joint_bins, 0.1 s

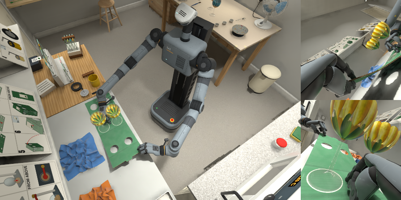R joints 48 23 -20 41 105 -49 -64, 742 -118 11, 18 56 -81, 66 54 52, 0, tips 24 44 80, 24 50 125, 6 44 75, -13 40 67. L joints 33 23 9 61 102 -56 -92, 745 229 98, 64 -50 -59, -30 54 -79, 0, tips 17 -40 122, 24 -54 124, 6 -44 64, -14 -42 57. Torso joints 634. Base. Camera 900 463 1169, -39 -36 -85, -68 73 0

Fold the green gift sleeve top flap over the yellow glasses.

128 128 128 128 128 128 128 0 128 128 128 128 127 128 128 128 128 128 128 128 130 133 121 137 121 127 144 1 128 128 128 128 128 128 128 128 128 128 128 128 128 128 128 128
